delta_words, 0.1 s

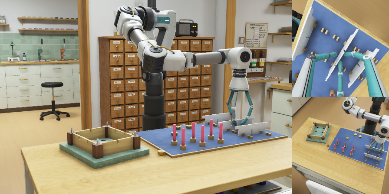R 404 342 1418, 0 100 0, 44 0 -90, 28, tips 0 -20 200, 17 10 200, -18 10 199. Base. Camera 1145, 0 16 99, 100 0 0

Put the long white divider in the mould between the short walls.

R down 3 near 1 tipaway 0t500499500i500500500m501500500 B500500500
